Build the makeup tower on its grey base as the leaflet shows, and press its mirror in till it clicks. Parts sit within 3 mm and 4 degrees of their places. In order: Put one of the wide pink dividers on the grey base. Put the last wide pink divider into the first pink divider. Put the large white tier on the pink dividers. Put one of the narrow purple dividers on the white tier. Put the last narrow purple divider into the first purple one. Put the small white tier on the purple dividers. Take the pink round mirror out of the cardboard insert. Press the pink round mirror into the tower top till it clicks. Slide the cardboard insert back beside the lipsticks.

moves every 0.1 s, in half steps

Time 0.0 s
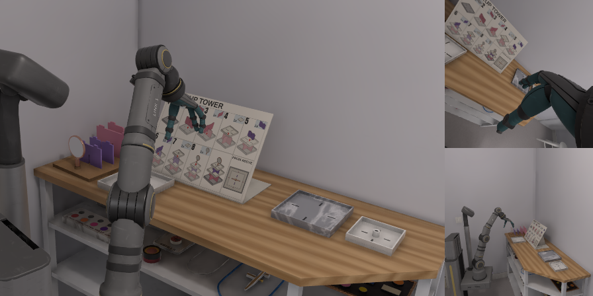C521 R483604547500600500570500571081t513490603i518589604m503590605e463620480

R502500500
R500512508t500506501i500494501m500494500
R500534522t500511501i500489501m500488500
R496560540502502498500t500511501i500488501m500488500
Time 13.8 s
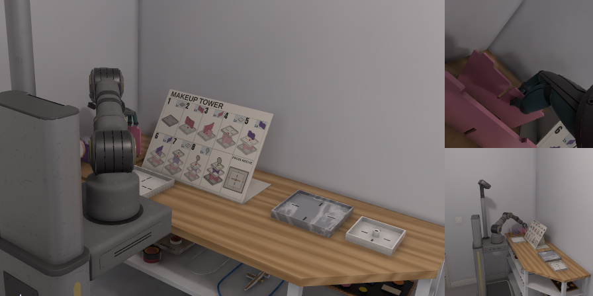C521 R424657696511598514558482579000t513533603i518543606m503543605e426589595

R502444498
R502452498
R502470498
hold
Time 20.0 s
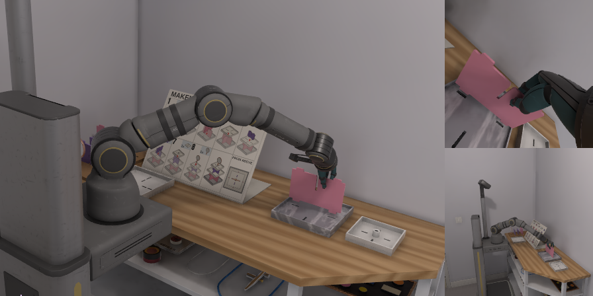C521 R586655597508598519554480582000t513533603i518542605m503543605e499587550

hold
hold
hold
R498506500500498500500
R498516500
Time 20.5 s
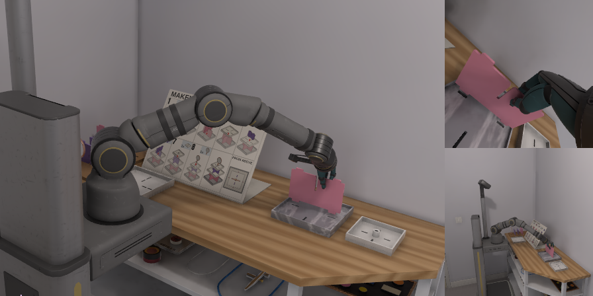C521 R586656597508598519554480582000t513533603i518542605m503543605e499587550

R500520500t508544463i495460465m502481488
R500518500
R500514500
R500512500
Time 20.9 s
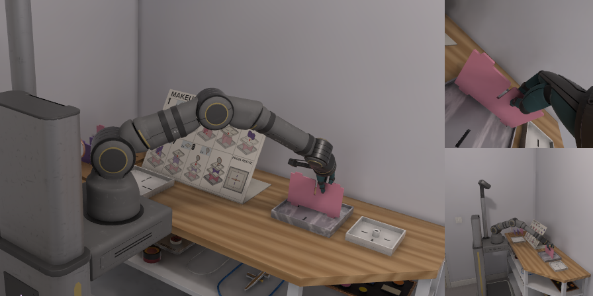C521 R586659597508598519554480582000t513533603i518542605m503543605e500589550

R500508500
hold
hold
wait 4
R500502500
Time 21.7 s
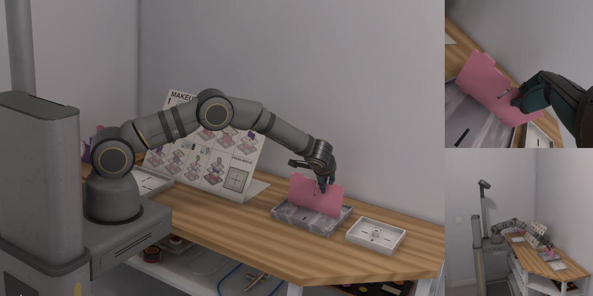C521 R586659597508598519554480582000t513533603i518542605m503543605e500589550

R500498500500502502500
hold
R500498502500502500500
hold
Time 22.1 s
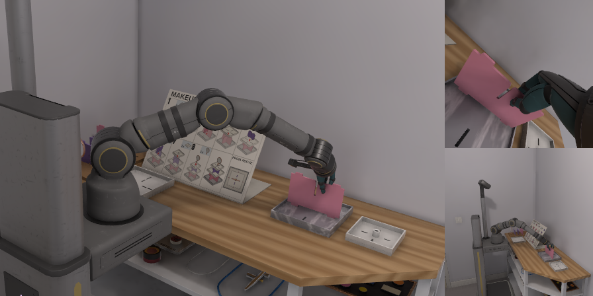C521 R586659597508598519555480581000t513532603i518542605m503543605e500589550

hold
R502498500500502500500
R502500500500504500500
hold
hold
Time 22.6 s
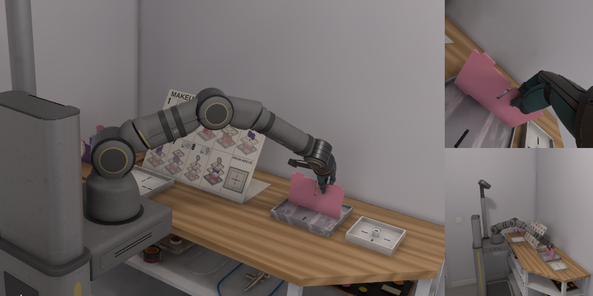C521 R587659597508598519556480580000t513532603i518542605m503543605e500588550

R498500500
R496502501500496500500i495460464
hold
R500502500
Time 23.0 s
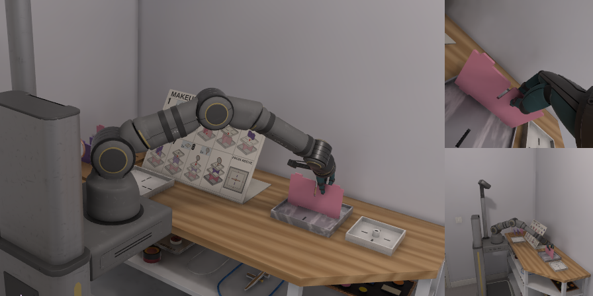C521 R586660597508598519555480581000t513532603i518542605m503543605e500589550

hold
hold
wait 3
R498504500t503527486i497476486m501490494
R500506500t500501500i500499500m500499500
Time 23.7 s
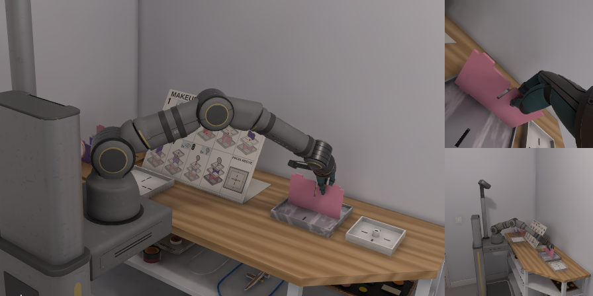C521 R586660597508598519555480581000t513532603i518542605m503543605e500589550

R500506500t500499500i500501500m500501500
Ri500502500m500502500
Rt500500499i500502499m500502499
R500500500t500499499i500504500m500503500
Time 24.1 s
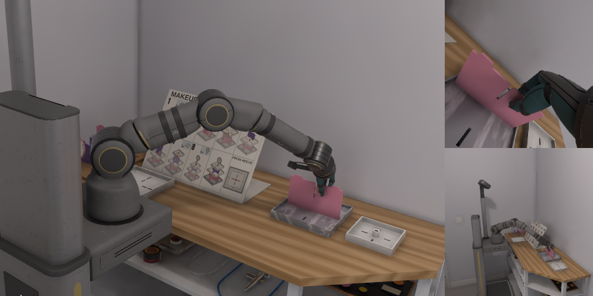C521 R586661597508598519555480581003t513528604i518543606m503545605e501589550

R500490500t500494500i500513499m500509500
R500476502t500487500i501524498m500514500
R500458502i500519497m500514500
R500450502t500493500i500510499
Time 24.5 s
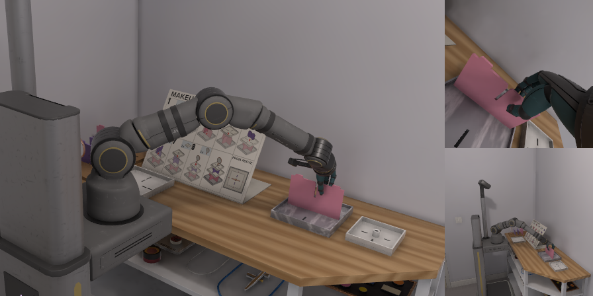C521 R586657597508598519555480581029t513518604i518561604m503558605e500588550

R500450500t500499501i499500501
R500460500i500498501
R500474500
hold
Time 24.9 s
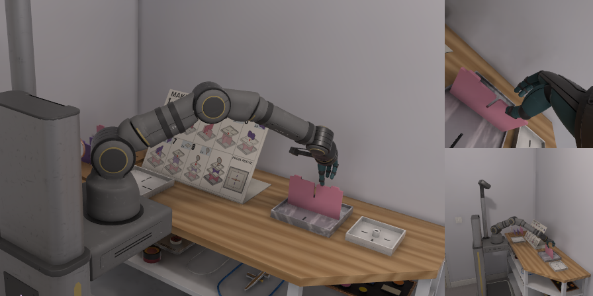C521 R586650597508598519555480581032t513517605i518562605m503562605e498585550

hold
hold
hold
R491474504
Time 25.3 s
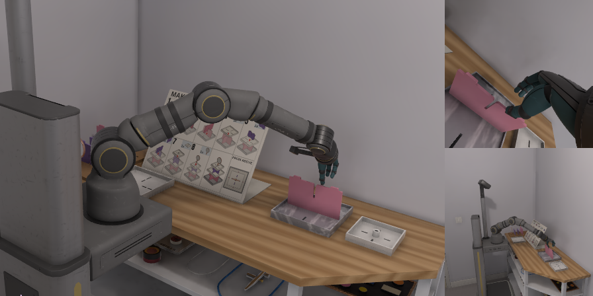C521 R586650597508598519555480581032t513517605i518562605m503562605e498585550

R482448511
R457424524
R436420537498502500500
R418422547
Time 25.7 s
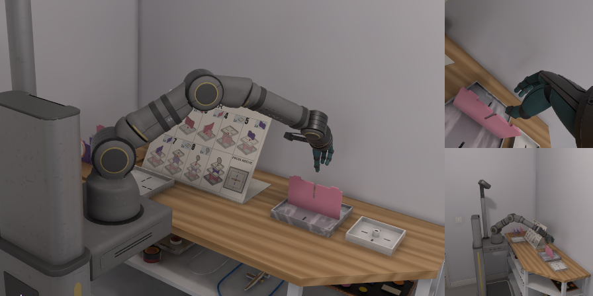C521 R580639600508598519555480581032t513517605i518562605m503562605e492575551

R408426554
R402436557500500502500
R399442560
R397448562498500502500
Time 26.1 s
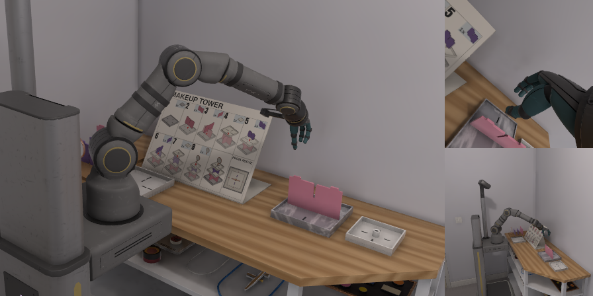C521 R563627610508598518555480581032t513517605i518562605m503562605e477563552

R396452564
R394458565
R394462565500500502500
R392468567
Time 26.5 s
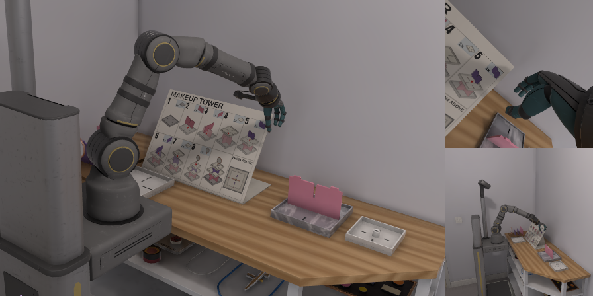C521 R546619620508598517556481581032t513517605i518562605m503562605e464556552

R392472567498502502500
R392478567
R392482567
R390488566
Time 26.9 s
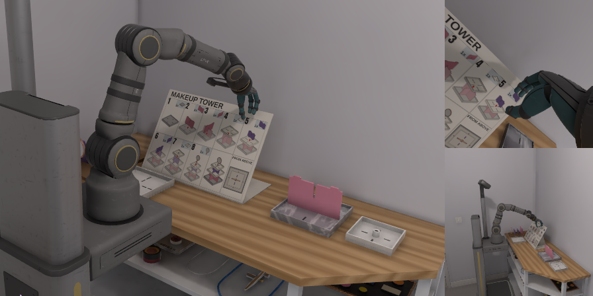C521 R527615632508598516556482581032t513517605i518562605m503562605e454553551

R388494566500500502500
R388500566498502502500
R388506564
R388512564
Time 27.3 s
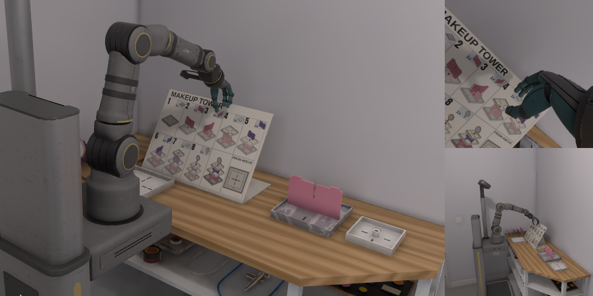C521 R504614646508599515557483581032t513517605i518562605m503562605e449552551

R389518560
R387524560498502502500
R387528558
R388532556
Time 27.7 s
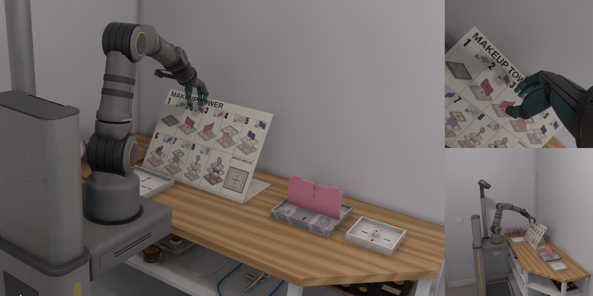C521 R483618657508599514557484580032t513517605i518562605m503562605e446553555

R390538552
R390542552498500500500
R391544550
R389546548498502500500
